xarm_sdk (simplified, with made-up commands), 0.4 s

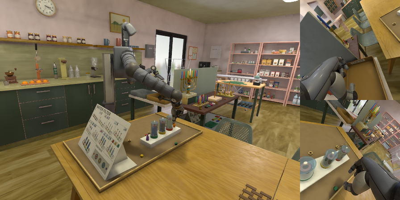R 376 -577 942, 0 0 -100, 47 88 0, 17, tips 15 25 124, 15 69 125, 6 43 74, -10 40 66, -21 39 59. L 460 320 1018, 0 0 -100, -86 51 0, 28, tips 16 -17 107, 16 -77 108, 6 -44 74, -10 -40 66, -21 -39 59. Base. Camera 55 -1550 1361, 14 95 -27, 99 -14 3
right.set_servo_cartesian([376.4, -577.1, 941.9, -179.8, -0.1, 152.2])
right.set_gripper_position(148)
right.move_thumb(15.2, 24.5, 124.1)
right.move_index(15.1, 69.0, 125.1)
right.move_middle(6.0, 43.4, 74.0)
right.move_ring(-9.7, 39.8, 66.2)
right.move_little(-20.8, 39.3, 59.2)
left.set_servo_cartesian([460.0, 319.9, 1017.8, 180.0, -0.3, -120.7])
left.set_gripper_position(250)
left.move_thumb(16.4, -17.1, 106.5)
left.move_index(16.1, -77.2, 107.7)
left.move_middle(6.2, -43.5, 74.1)
left.move_ring(-9.8, -40.5, 66.1)
left.move_little(-21.0, -39.3, 59.4)
base.move(0.0, 0.0, 0.0)

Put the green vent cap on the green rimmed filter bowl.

right.set_servo_cartesian([385.5, -590.9, 928.3, -179.9, 0.0, 136.4])
right.set_gripper_position(152)
right.move_thumb(15.4, 24.4, 124.1)
right.move_index(15.6, 69.4, 125.0)
right.move_middle(6.0, 43.5, 74.0)
right.move_ring(-9.8, 39.7, 66.1)
right.move_little(-21.2, 38.6, 58.5)
left.set_servo_cartesian([460.1, 320.0, 1017.8, 179.9, -0.2, -120.7])
left.set_gripper_position(249)
left.move_thumb(16.4, -16.7, 106.3)
left.move_index(15.9, -76.5, 107.4)
left.move_middle(6.3, -43.5, 73.6)
left.move_ring(-9.8, -40.6, 65.6)
left.move_little(-20.7, -39.3, 59.3)
